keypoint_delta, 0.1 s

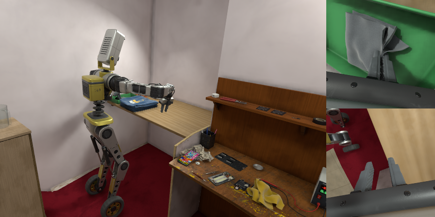R 38 523 1495, -15 97 21, 81 0 59, 30. L -462 632 2148, 27 88 38, -62 46 -63, 4. Base. Camera 1492, 2 32 95, 100 -6 0

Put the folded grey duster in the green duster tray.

R500500500 L497495496506496506500500500 B500500500
